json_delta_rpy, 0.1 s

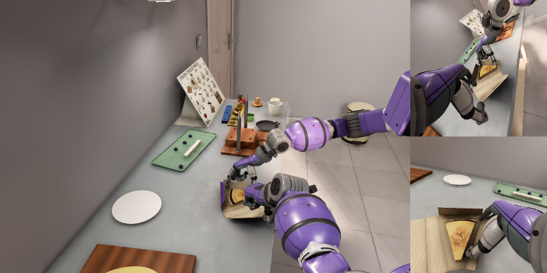R 505 -337 15, 13 38 -92, 95 -33 0, 54, tips 17 -1 125, 15 94 126, 6 43 73, -10 41 65. L 453 -145 78, 6 -10 -99, -53 84 -12, 28, tips 16 -16 107, 16 -76 107, 6 -43 74, -10 -40 66. Base. Camera 520 534 703, 11 -87 -48, -99 -10 -3

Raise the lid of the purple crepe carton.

{"right": {"grip": 0.58}, "left": {"position": {"x": 3.1, "y": -7.0, "z": 7.7}, "rotation": {"roll": 1.2, "pitch": 0.9, "yaw": 0.1}, "grip": 0.27}}
